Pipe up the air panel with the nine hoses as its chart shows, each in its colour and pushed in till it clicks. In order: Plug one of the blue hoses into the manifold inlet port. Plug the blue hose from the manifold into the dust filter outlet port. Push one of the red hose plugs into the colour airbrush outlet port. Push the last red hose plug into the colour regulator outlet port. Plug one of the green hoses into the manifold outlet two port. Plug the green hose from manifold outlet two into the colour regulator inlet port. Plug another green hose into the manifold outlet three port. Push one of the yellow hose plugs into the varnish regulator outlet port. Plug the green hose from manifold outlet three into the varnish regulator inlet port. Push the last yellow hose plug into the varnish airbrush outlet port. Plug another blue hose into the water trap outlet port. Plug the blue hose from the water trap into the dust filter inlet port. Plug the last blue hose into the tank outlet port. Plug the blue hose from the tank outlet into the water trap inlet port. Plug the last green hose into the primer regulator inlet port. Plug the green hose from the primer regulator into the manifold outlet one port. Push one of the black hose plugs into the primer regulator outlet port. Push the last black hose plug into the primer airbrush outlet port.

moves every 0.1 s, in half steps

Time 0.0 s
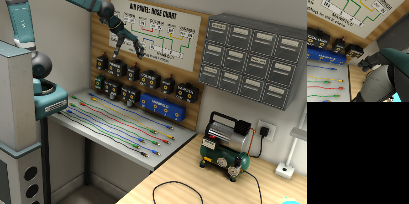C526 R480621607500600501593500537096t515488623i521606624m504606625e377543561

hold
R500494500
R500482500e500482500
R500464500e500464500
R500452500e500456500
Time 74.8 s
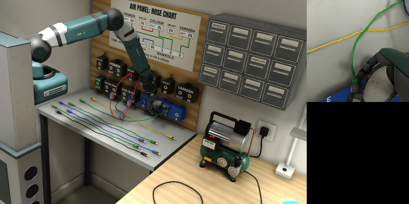C526 R533708643584554504448579531003t518534607i518558608m507544565e461583609

Rt501512494i502489494m500500499
R503500503500498500500t501514493i503487492
R503500503t501516491i503485490
R505500505498498501500t502518489i504483489m500501499
R511500513495496505500t502520488i504481488
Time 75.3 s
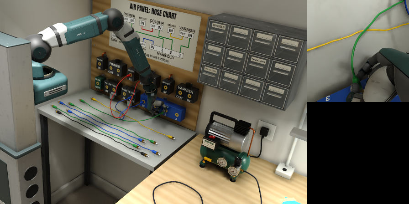C526 R533708643584554505447580529003t519534606i519558608m507545564e461583609

R516498519492494506500t502522486i504480486
R519498521492492508500t501522486m500500499
R523496524492492506500
R519494521495494503500
hold
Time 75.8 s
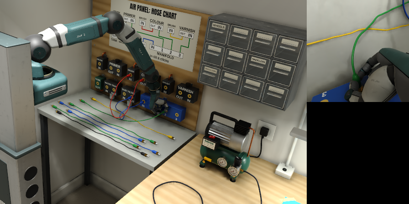C526 R535708646580560506441578521001t523536605i519558608m507545563e462586610

hold
R505498503
R499498498t498516491i503484490
R499500498t499506497i501494497
Rt500499500i500501500
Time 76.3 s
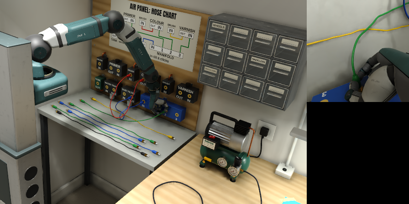C526 R535708646581559507441578521001t523536606i519558608m507545563e462585610

Rt501497500i500503500
Rt501495500i500504499
R500500500t500496500
Ri499503500m500500501
Rt497499500m500499505
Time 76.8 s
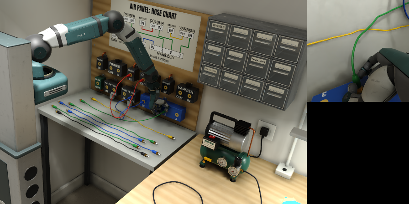C526 R535708646581559507441578521009t523530606i518563608m507545563e462585610

Rt496500500m500499506
Rt496500500m500500506
Rt497499501m500500506
Rm500499505
Rm500499504
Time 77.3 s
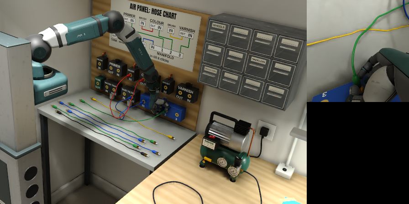C526 R535708646581559507441578521009t518530606i518564608m507544572e462585610

R496498499t499498500i500502500
R479486495
R458472487
R441466464502504500500
R428466444504514501500
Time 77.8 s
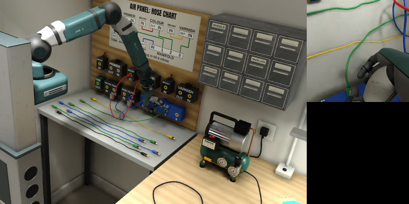C526 R524702640581559505442578523012t518528606i518566608m507543574e459576609

R412464449512528503500
R399460466517540504500
R393460481521546505500
R393464489525548508500
R398470503526548511500
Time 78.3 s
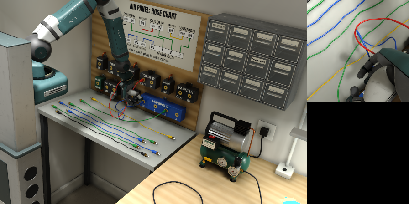C526 R496692632576564486454567559012t518528606i518566608m507543574e447557606

R404478519528548511500
R412486531530546514500
R417492541529544516500
R422496548530544518500
R423498552530544518500
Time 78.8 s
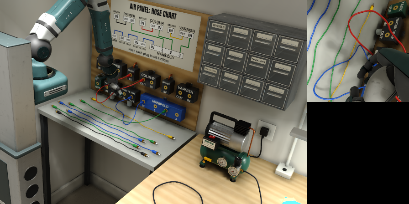C526 R473689641557579477480541589012t517528606i518566608m507543574e435550610

R422500554530542520500
R425500553531542522500
R425500551531542524500
R425500551530540526500
R426502549528540528500
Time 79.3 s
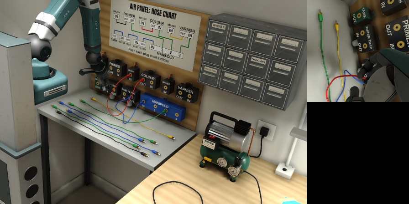C526 R452690655530594484512513598012t517528606i518566608m507543574e426549617

R427504550527538530500
R429510550527538530500
R431518553527538532500
R434528555527538534500
R438542558527536534500
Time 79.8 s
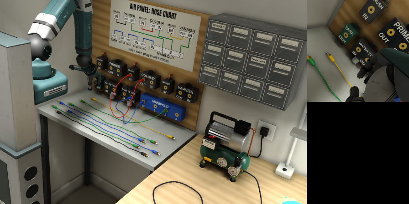C526 R433695670498600504545498589012t517528606i518566608m507543574e420555626

R443558562526536536500
R447570563524536537500
R455576557520530534500
R463576546516524527500
R477568527510514517500
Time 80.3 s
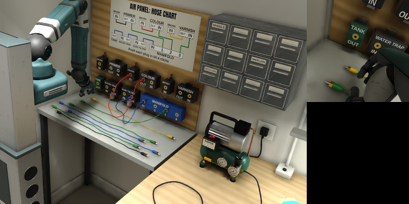C526 R420714685473593525569500573012t517528606i518566608m507543574e416576642

R491556512506508508500
R497530503
R500510500
hold
hold
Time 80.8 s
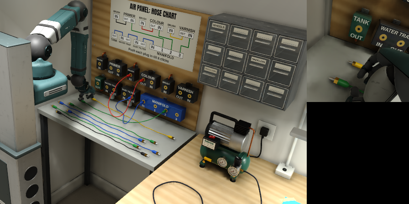C526 R419720686471592528570500571012t517528606i518566608m507543574e416585646

hold
hold
hold
R498500501
R492510515500496500500
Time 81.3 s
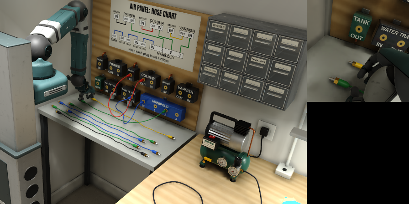C526 R419720687471592528570500572012t517528606i518566608m507543574e415585646

R485522525499492498500
R483528525499492498500
R487528519498494500500
R493526511
R497522503
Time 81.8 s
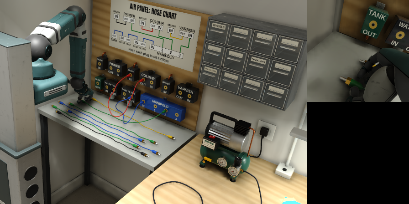C526 R416727692471592525566500575012t517528606i518566608m507543574e413591648

R500514500
hold
hold
Rt500505500i500495500
hold
Ri500495500
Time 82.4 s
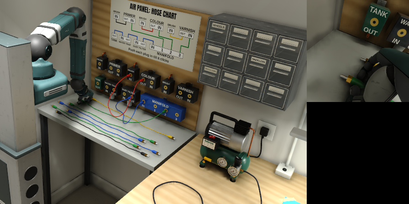C526 R416729692471592525566500575007t518531606i518562608m507543574e413593648

Ri501495500
Ri501495500
Rt500498500i500497500
Rt500500499i500498499
Rt501504497i501497497m500500497
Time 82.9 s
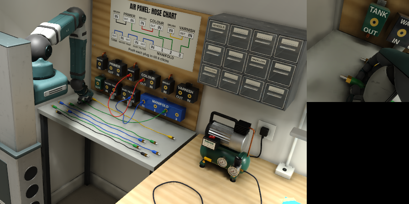C526 R416729692471592525566500575005t517531607i518558608m507543574e413593648

Rt501507496i501495496
Rt501505498i501496498m500500497
Rt500503499i500497499m500500497
Rt500502500m500500497
Rm500500497
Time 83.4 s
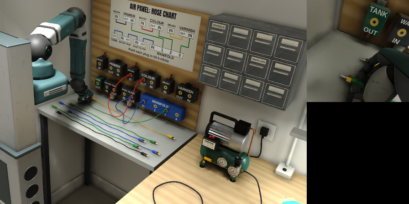C526 R416729692471592525566500575002t518534606i518558608m507543569e413593648

R500494498i501496499m500500497
R499468496
R502440486498502501500i501496498m500500497
R501436457490508506500
R502446426482512512500t500503498m500501498
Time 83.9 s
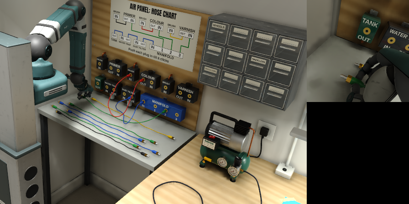C526 R416718687470593523568504573002t518534606i519558608m507543565e413582645

R504464404476516514500t500504498i501495498m500501498
R503476391471520515500i501494497
R502484387471524517500t500505498m500501499
R504484386471526517500t501506497i501493496
R513482386473528516500
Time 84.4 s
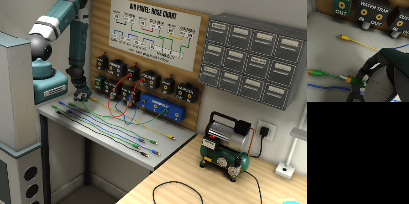C526 R416711658459591508578530554003t518534606i519557608m507545563e418567637

R523478386476532514500t500507497i501492496
R540470391478538515500t500507497
R556464401482544512500
R573458415490546508500
R587454427495546505500
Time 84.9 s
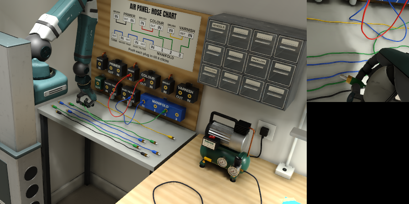C526 R428702631452587511587546517002t518534606i518557608m507545563e431556621

R597452442500542500500
R605450454503540497500
R609450462503536495500
R609452470503534495500
R608456490505534497500
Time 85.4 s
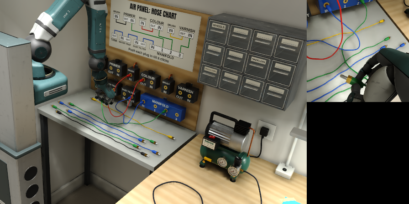C526 R454688621461587530588545486002t518534606i518557608m507545563e437544598

R606462515506534501500
R601470540507534504500
R597474558507534504500
R593476565509534506500
R590478566509534506500
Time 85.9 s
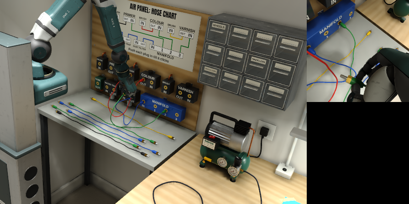C526 R482680633470583547578550461002t518534606i518557608m507545563e439544596

R586480565509534506500
R582480566507532504500
R568486559506520501500
R549496550504510501500
R536502544502502500500
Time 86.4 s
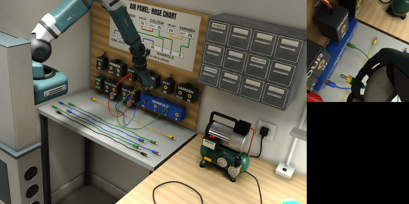C526 R502676650478579557565556448002t518534606i518557608m507545563e444552602

R529502538
R517502523
R504500507t501506497i501494497
Rt501505498
Rt501503499i501497499
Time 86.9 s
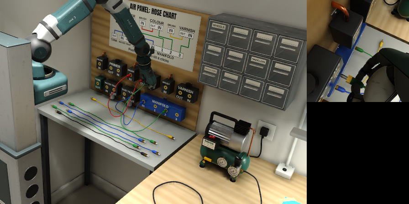C526 R506676656478579557565556448002t518534606i518557608m507545563e446555604

Rm500500501
R502500500
R505498505500498500500i500496498m500499502
R508498508498496500500
R508500508
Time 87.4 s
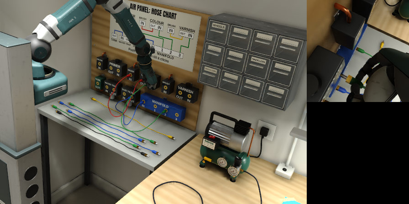C526 R506676657477579557566556449002t518534607i518557608m507545564e447556605

R506500508
R503498503500500500500
R500498500
hold
hold
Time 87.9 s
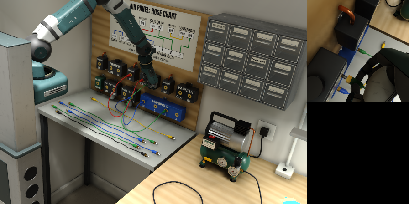C526 R507676658477579557566555449002t518534607i518557608m507544565e447556605

hold
hold
R501500502500500502500t500504498i501495497
R503498503t501507496i502492495
R503498503t501510495i502490494
R503498503500500500500t501511494i502489493m500501499
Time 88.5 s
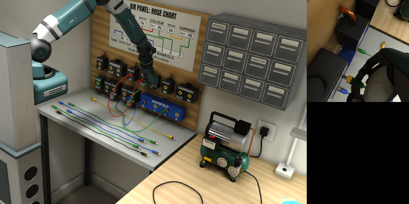C526 R508676658476579556566556449002t518534606i518557608m507544565e447556605

R503500505t501513493i502487492
R505500505500502502500t502515492i503485491m500501498
R507500512499506506500t502517491i503483489
R511500521498508508500t503519489i503481487
R516500527498510508500t504521487i504479485
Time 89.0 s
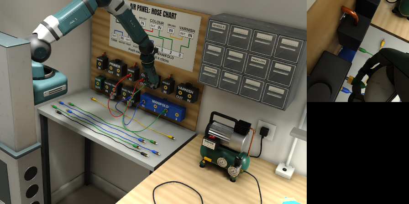C526 R508676660475579556560558445001t516535606i518557608m507545563e448558607

R518498527498510508500
R517498523t505521487
hold
R511498515500500500500
hold
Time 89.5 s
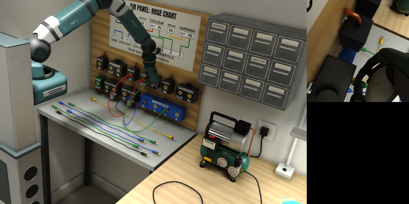C526 R509676662475579556556559442001t513536605i518557609m507545563e449561608

hold
R503500505
R499500498t506515491i504483489
R497500497500500500500t501506497i501494497
Rt499499500i500501500
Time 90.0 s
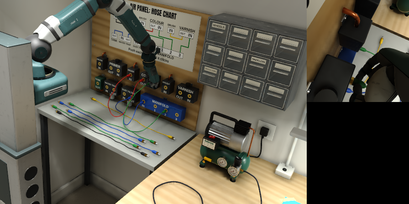C526 R509676661476579557556559442001t514535606i518558609m507545563e449560607

Rt499497501i500503500
R498502500t499494501i499505499
Rt501493500i499507499m500499505
Rt503497500m500498507
Ri500502500m500498507
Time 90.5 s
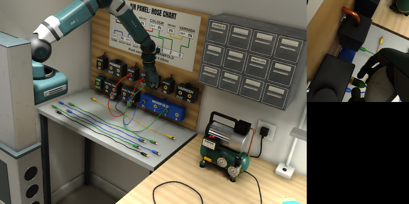C526 R509676661476579556556559442011t514528606i517565608m507544567e449560607

Rt503501500i500499500m500500506
Rm500500504
Rm499500503
hold
Rm500500501
R500496498t500499500i500501500
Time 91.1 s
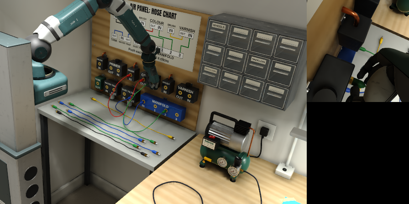C526 R509676661475579556556559442010t517530606i518564608m506543574e449560607

R504480484500504500500
R505466466500506500500
R488466441500502498500
R472478425500494494500
R479498429499476487500
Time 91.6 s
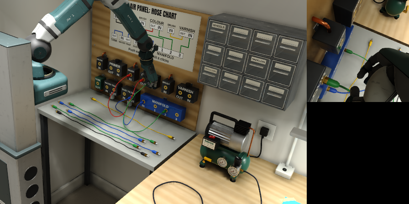C526 R506669647477580556560557443011t517529606i518565608m506543574e445551600

R499516440496460483500
R513526450495452480500
R514528454493452478500
R511524455491454477500
R513524456489454477500
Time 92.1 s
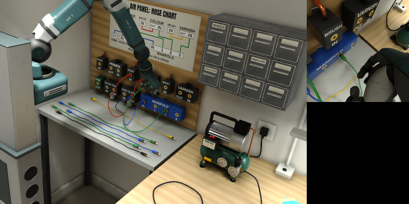C526 R508676633473588539588539474011t517529606i518565608m506543574e447550594

R513524458488454476500
R512524460486454476500
R512524460484456475500
R510524459484458475500
R510524461482458475500
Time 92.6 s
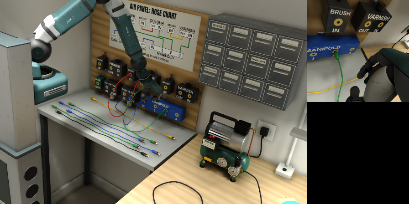C526 R512683623482597518598518506011t517529606i518565608m506543574e451552591

R510524461480458474500
R508524461478458474500
R508528459475460475500
R508530459473462475500
R508534461473462475500
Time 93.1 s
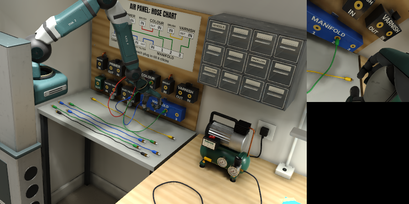C526 R515691610507599490589499546011t517529606i518565608m506543574e455556588

R508540461472464474500
R508546461470464474500
R506556462470464474500
R506566462469468476500
R507574465471472478500
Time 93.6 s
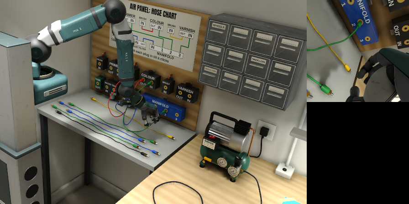C526 R518706599536588469569497572011t517529606i518565608m506543574e465570587

R505574470474478481500
R503566480485486488500
R500552492493494494500
R499530498
hold
